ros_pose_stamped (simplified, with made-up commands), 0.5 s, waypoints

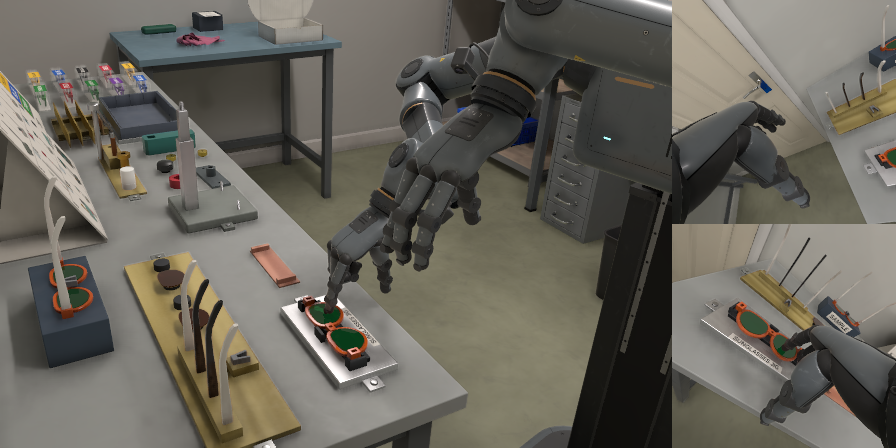R 461 -264 39, 1 0 -100, 98 -22 1, 63, tips 16 -7 123, 29 102 124, 6 44 74, -13 40 67. L 578 -18 294, 0 0 -100, -100 0 0, 96, tips 17 13 122, 29 -106 123, 6 -107 125, -18 -107 121. Camera 1063 382 618, -58 -67 -46, -77 64 2
right_pose: {position: {x: 0.4612, y: -0.2639, z: 0.0391}, orientation: {x: 0.780, y: 0.626, z: 0.003, w: 0.002}}
right_gripper: {position: 0.0635}
right_thumb: {thumb_x: 0.0164, thumb_y: -0.0070, thumb_z: 0.1234}
right_index: {index_x: 0.0287, index_y: 0.1023, index_z: 0.1243}
right_middle: {middle_x: 0.0056, middle_y: 0.0436, middle_z: 0.0745}
right_ring: {ring_x: -0.0131, ring_y: 0.0402, ring_z: 0.0665}
left_pose: {position: {x: 0.5776, y: -0.0183, z: 0.2943}, orientation: {x: -0.707, y: 0.707, z: -0.002, w: 0.001}}
left_gripper: {position: 0.0960}
left_thumb: {thumb_x: 0.0168, thumb_y: 0.0126, thumb_z: 0.1220}
left_index: {index_x: 0.0291, index_y: -0.1060, index_z: 0.1235}
left_middle: {middle_x: 0.0056, middle_y: -0.1069, middle_z: 0.1246}
left_ring: {ring_x: -0.0180, ring_y: -0.1070, ring_z: 0.1210}

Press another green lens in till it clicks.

right_pose: {position: {x: 0.4626, y: -0.2649, z: 0.0229}, orientation: {x: 0.780, y: 0.626, z: -0.016, w: -0.013}}
right_gripper: {position: 0.0613}
right_thumb: {thumb_x: 0.0166, thumb_y: -0.0069, thumb_z: 0.1234}
right_index: {index_x: 0.0278, index_y: 0.0962, index_z: 0.1250}
right_middle: {middle_x: 0.0056, middle_y: 0.0437, middle_z: 0.0735}
right_ring: {ring_x: -0.0132, ring_y: 0.0402, ring_z: 0.0659}
left_pose: {position: {x: 0.5823, y: -0.0188, z: 0.2919}, orientation: {x: -0.708, y: 0.706, z: 0.000, w: 0.000}}
